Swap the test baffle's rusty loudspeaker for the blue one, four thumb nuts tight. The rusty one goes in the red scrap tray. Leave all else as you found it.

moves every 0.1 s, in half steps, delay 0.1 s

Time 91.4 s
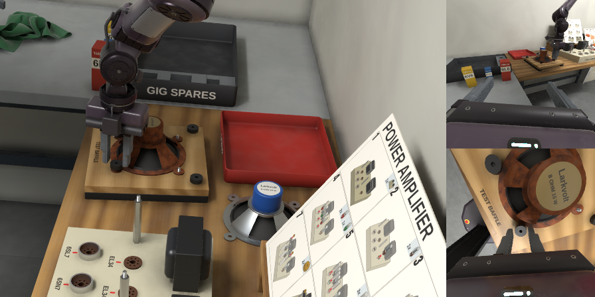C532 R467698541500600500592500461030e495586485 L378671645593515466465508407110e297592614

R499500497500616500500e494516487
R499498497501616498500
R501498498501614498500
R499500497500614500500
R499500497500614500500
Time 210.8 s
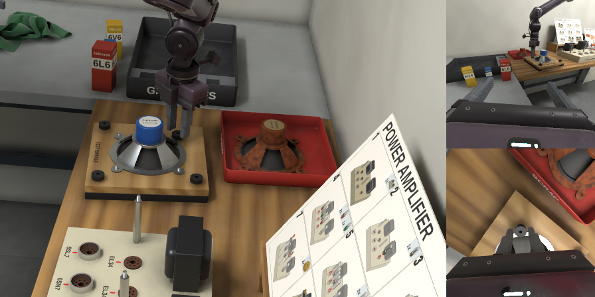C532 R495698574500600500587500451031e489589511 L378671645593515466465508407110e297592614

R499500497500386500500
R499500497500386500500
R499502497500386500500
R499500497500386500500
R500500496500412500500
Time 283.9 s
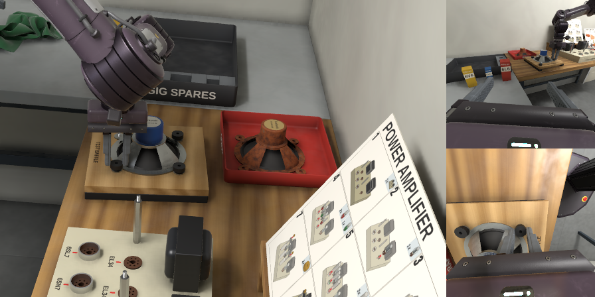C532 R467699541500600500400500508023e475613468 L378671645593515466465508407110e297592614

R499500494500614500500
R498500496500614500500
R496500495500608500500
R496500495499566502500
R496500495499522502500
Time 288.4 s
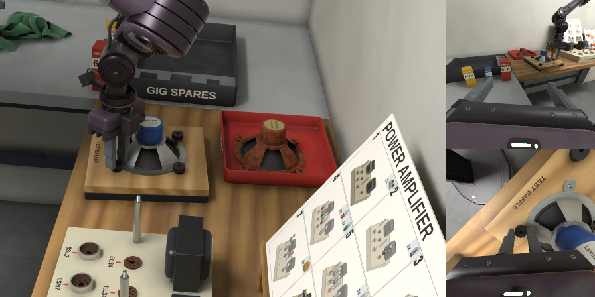C532 R467699541500600500560500580024e491594478 L378671645593515466465508407110e297592614

R499500497500590500500
R499500497500608500500
R499500497500612500500
R499500497500612500500
R499500497500612500500
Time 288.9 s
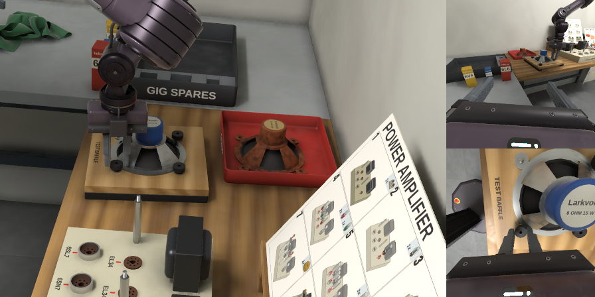C532 R467699541500600500600500496024e488599476 L378671645593515466465508407110e297592614

R499500497500612500500
R499500497500614500500
R499500497500614500500
R499500497500612500500
R499500497498612499500
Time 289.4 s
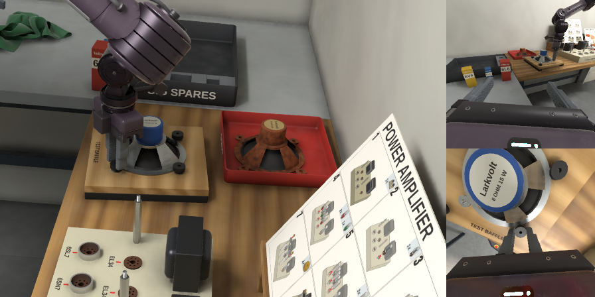C532 R467699541499600500545500411024e484603472 L378671645593515466465508407110e297592614

R499500497498612499500
R499500497500612500500
R499500497500612500500
R499500497500612500500
R498500499500614500500
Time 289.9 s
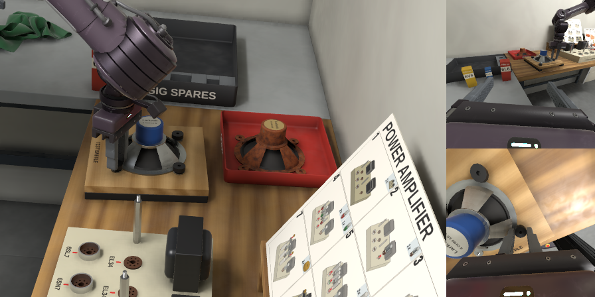C532 R467699541500600500443500418024e480608470 L378671645593515466465508407110e297592614

R498500499500614500500
R498500499500612500500e487516499
R498500499500612500500
R499500497500612500500
R499500497500612500500
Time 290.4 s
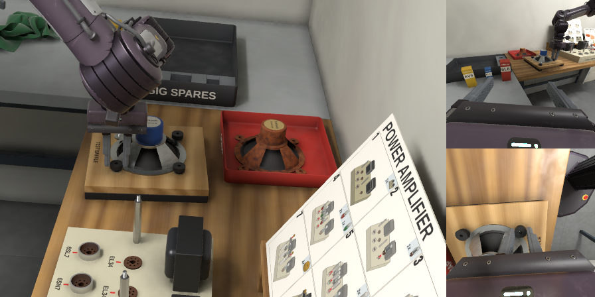C532 R467699541500600499401500511024e475613468 L378671645593515466465508407110e297592614

R499500497500604500500
R499500497500566500500
R499500497500524500500
hold
hold
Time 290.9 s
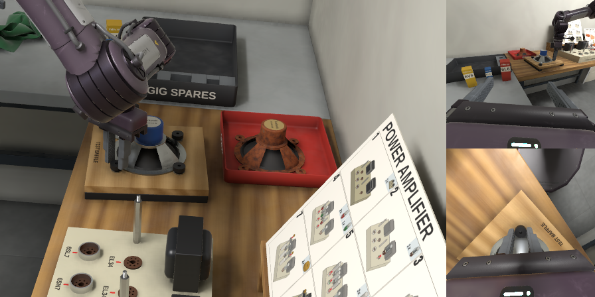C532 R467699541500600499418500557025e472616467 L378671645593515466465508407110e297592614

R499500497500502500510
R499500497500502500506
hold
hold
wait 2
R501496498500488500500
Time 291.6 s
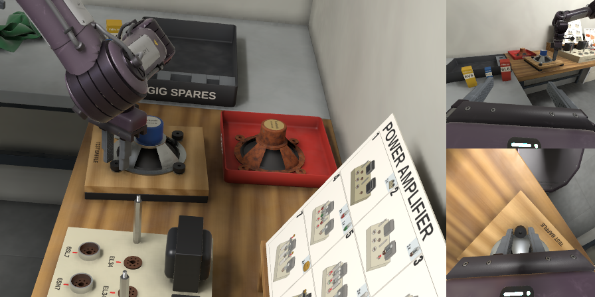C532 R467699541500600499418500557031e471616467 L378671645593515466465508407110e297592614

R501490498502466501500
R500482500503436499500
R500474500501408498500e537468512
R494474506500394500500e548460526
R487482513499390502500e538468534
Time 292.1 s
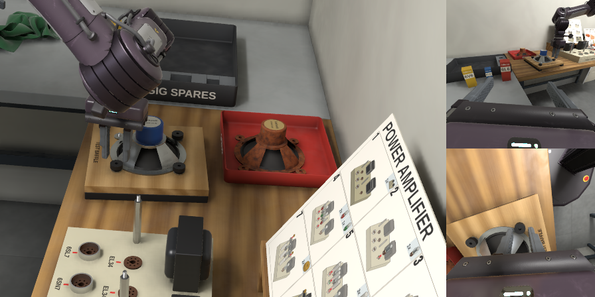C532 R466694542500600500400500494031e479609470 L378671645593515466465509407110e297592614

R479490522499390502500e523486538
R475492529500388500500e524484548
R473492528500388500500e521484549
R475492529502390501500e512492548
R472494529502390501500e513488551
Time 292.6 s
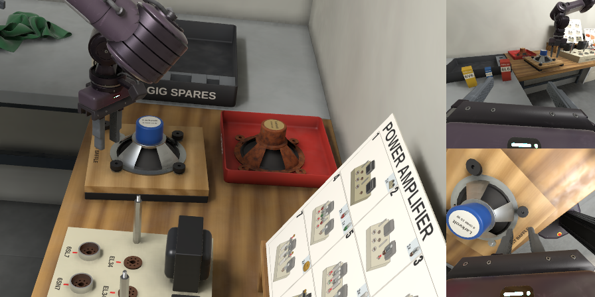C532 R460692549500600500456499410031e484605482 L378671645593515466465508407110e297592614

R472494529500388500500e514482556
R478494531500388500500e509484556
R486498534502388501500e505488551
R494500536502388501500
R500500538500388500500
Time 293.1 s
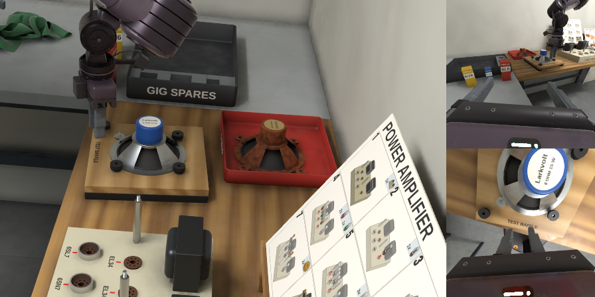C532 R455692559500600500558500419031e487601496 L378671645593515466465508407110e297592614

R501502539500390500500
R501502539502390501500
R503502540502388501500
R503502540500388500500
R501502539500388500500
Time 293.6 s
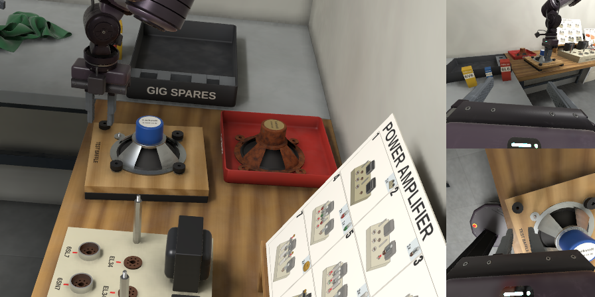C532 R455693571500600499599500511031e486596509 L378671645593515466465508407110e297592614

R501502539502388501500
R502500534502400501500
R502500527502424501500
R500500514500452500500
R501498503500480500500
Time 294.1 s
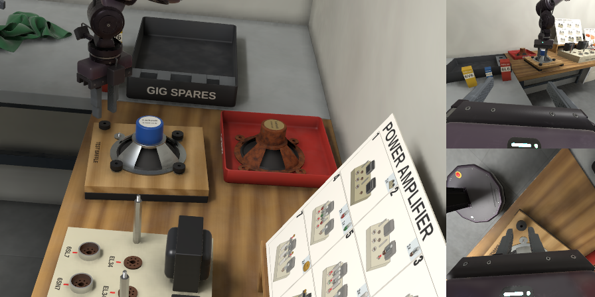C532 R455693580500600499561501579031e484591520 L378671645593515466465508407110e297592614

hold
hold
hold
R499508497500494500500
R499516497500486500500
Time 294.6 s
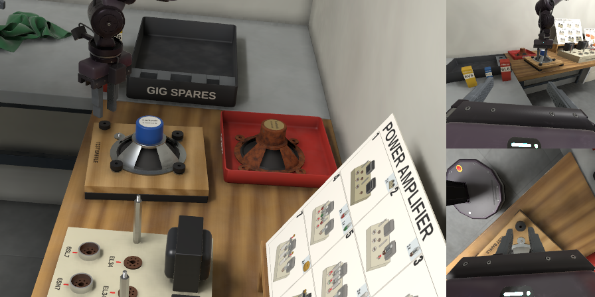C532 R456694580500600500558501581031e484591520 L378671645593515466465509407110e297592614

R499524497501478498500
R501528498503474499500
R499524497502476501500
R500518496500482500500
hold
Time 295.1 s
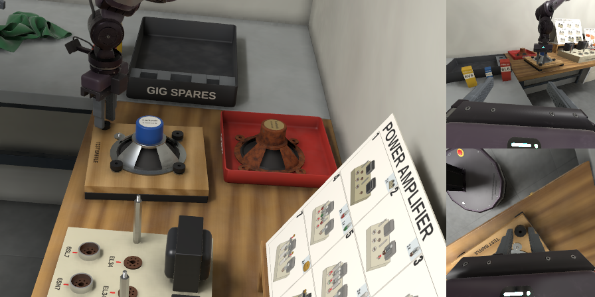C532 R456700580500600500541500591031e483592522 L378671645593515466465508407110e297592614

R500502496500498500500
hold
hold
R499498497500500500486
hold
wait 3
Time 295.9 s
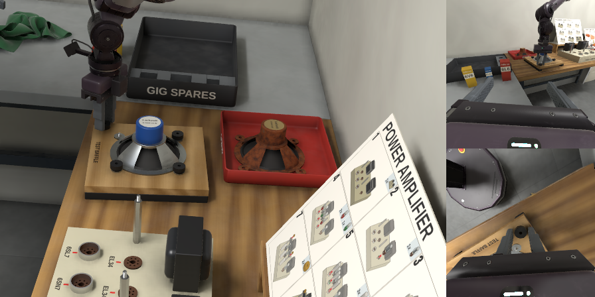C532 R455701579500600500540500592025e483592522 L378671645593515466465508407110e297592614

hold
R499494497
R499488497
R507482493
R515480484
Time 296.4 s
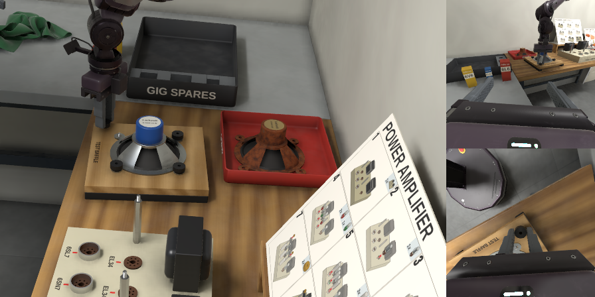C532 R456699579500600500540500592025e484591521 L378671645593515466465508407110e297592614

R526484474
R538492463
R537500464
R525502476
R510502488
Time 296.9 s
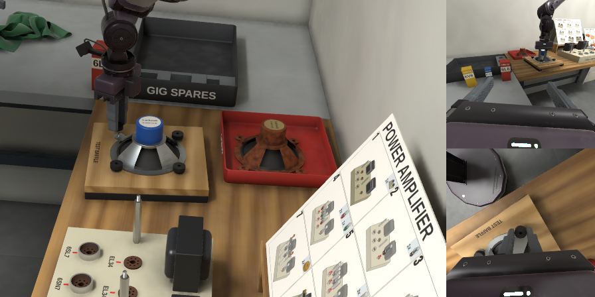C532 R464697572500600500540500592025e489588513 L378671644593515466465509407110e297592614

hold
hold
hold
hold
R502502497
R502504497
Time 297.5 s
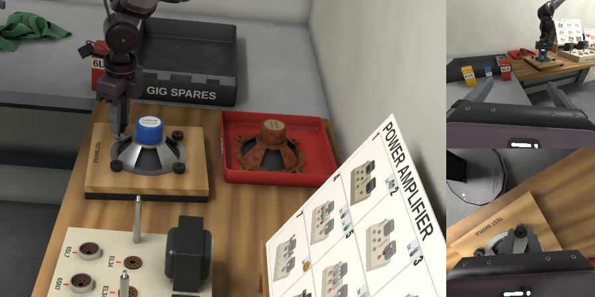C532 R464697572500600500540500592025e489589513 L378671645593515466465508407110e297592614

R499508497
R498508499500508500500
R498508499502548501500
R499508497502592501500
R500500496500612500500
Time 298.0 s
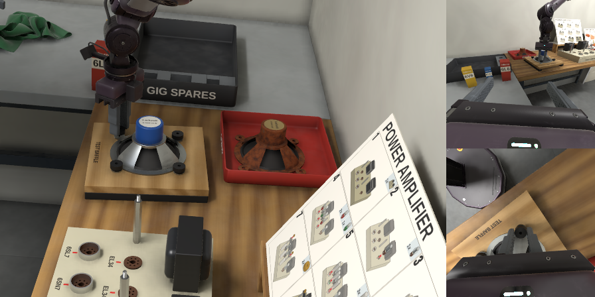C532 R464699572500600500561500579025e488592511 L378671645593515466465508407110e297592614

R500500496500614500500
R500500496500614500500
R499500497500616500500
R499500497500616500500
R499500497500614500500
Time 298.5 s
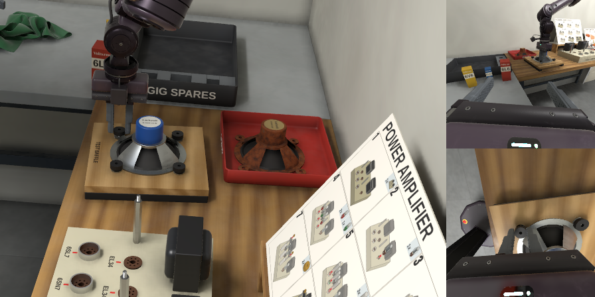C532 R464699572500600500598500482025e485600506 L378671645593515466465508407110e297592614

R499500497500614500500
R499500497500614500500
R499500497500616500500
R499500497500616500500
R499500497500614500500
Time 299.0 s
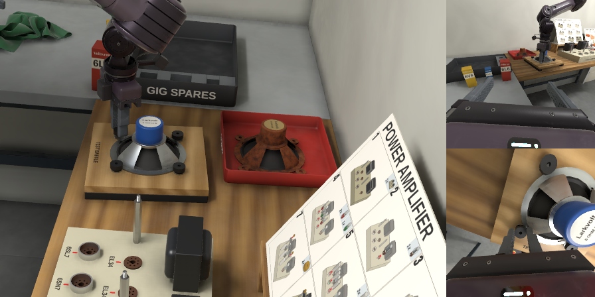C532 R464699572500600500529500404025e481607502 L378671645593515466465508407110e297592614

R499500497500614500500
R499500497500614500500
R499500497500614500500
R499500497500614500500
R499500497502614501500
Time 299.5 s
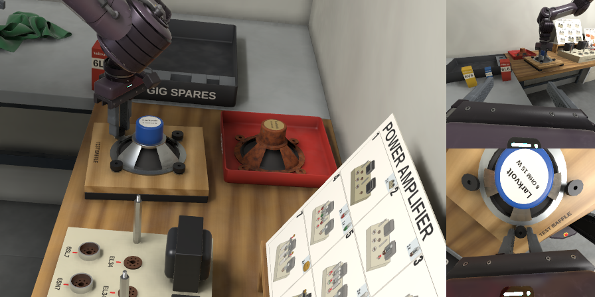C532 R464699572500600500429500429025e475614499 L378671645593515466465508407110e297592614

R499500497502614501500
R499500497500614500500
R499500497500616500500
R501500498500616500500
R501500498500614500500
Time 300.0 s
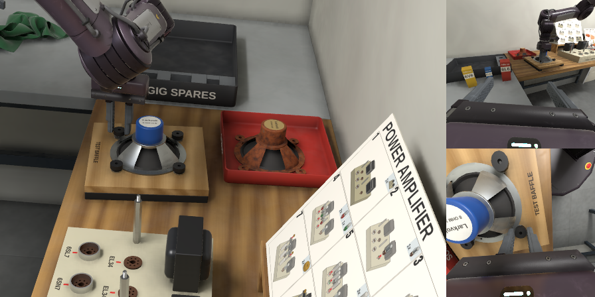C532 R464699572500600500405500530025e468621497 L378671645593515466465508407110e297592614

R501500498500606500500
R501500498500566500500
R501500498501524498500
hold
hold
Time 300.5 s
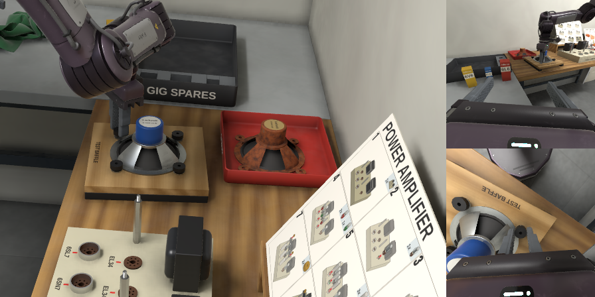C532 R464699572500600500441500581025e463624497 L378671645593515466465509407110e297592614

R499500497500498500510
R499500497500498500506
hold
hold
R503500495500492500500
R503496495500452500500
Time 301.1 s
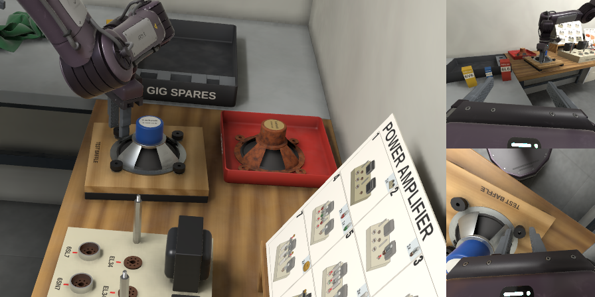C532 R464699572500600500439500580031e464624497 L378671645593515466465508407110e297592614

R502492497500408500500
R499494497500390500500
R498498499500386500500
R499498497500386500500
R499498497500386500500
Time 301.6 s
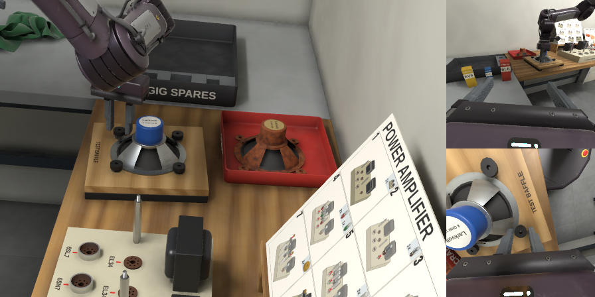C532 R465699572500600500400500503031e471618498 L378671645593515466465508407110e297592614

R499498497500386500500
R501498498500386500500
R501498498500386500500
R500498496500386500500
R499498497500386500500
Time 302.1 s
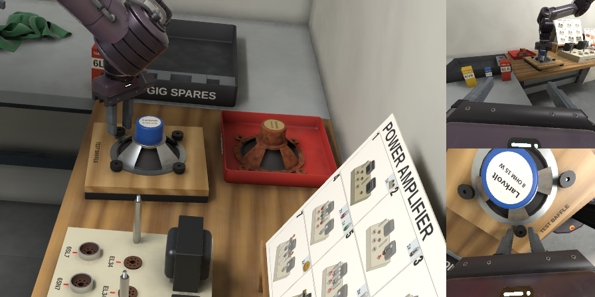C532 R464698572500600500451500413031e478611500 L378671645593515466465508407110e297592614

R499500497500384500500
R499500497500386500500
R499498497500386500500
R501498498502386501500e519468519
R501498498500386500500
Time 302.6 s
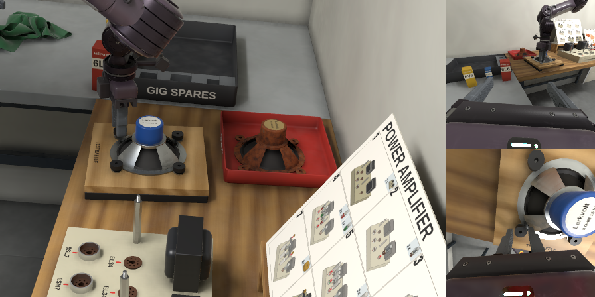C532 R464698572500600500555500416031e483604504 L378671645593515466465508407110e297592614

R499498497500386500500
R498498496500386500500
R499498497500386500500
R501500498500384500500
R501500498500384500500
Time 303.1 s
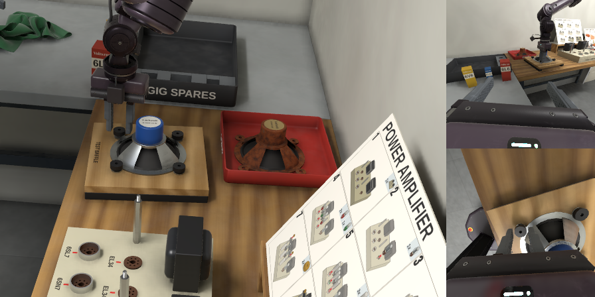C532 R464698572501600500599499510031e487596508 L378671645593515466465508407110e297592614

R499500497500386500500
R499500497500386500500
R499500497500394500500
R499498497500434500500
hold
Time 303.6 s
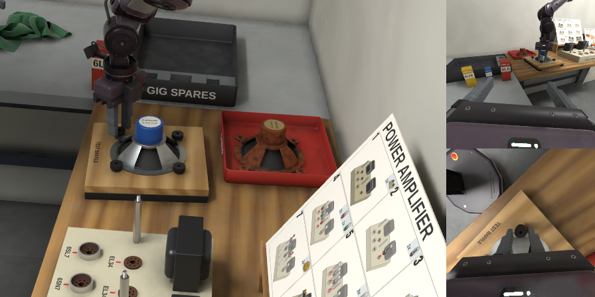C532 R464699572501600500543499590031e488590513 L378671645593515466465508407110e297592614

hold
R501500498500500500500
hold
hold
R499498497500500500486
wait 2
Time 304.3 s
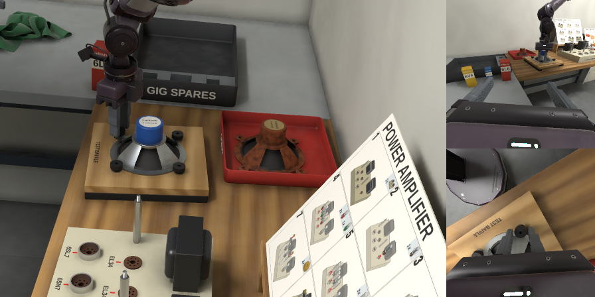C532 R464699572501600500539500592030e488590513 L378671645593515466465508407110e297592614

hold
hold
hold
R499498497502508501490
R499498497502550501500
R499498497500592500500
